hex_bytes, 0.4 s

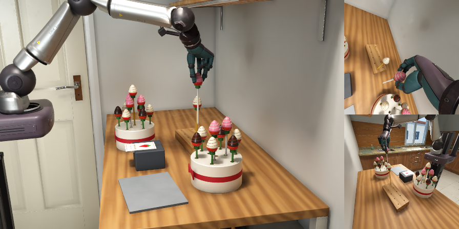R 85 216 1270, 0 100 -1, 56 0 83, 27, tips 15 25 124, 24 68 125, 6 68 125, -10 43 56, -22 42 51. Base. Camera 550, -1 26 96, 100 3 0

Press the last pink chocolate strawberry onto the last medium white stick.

4BA5EF7D080580B919E05800800800800800800800800800800800800800800800800800800
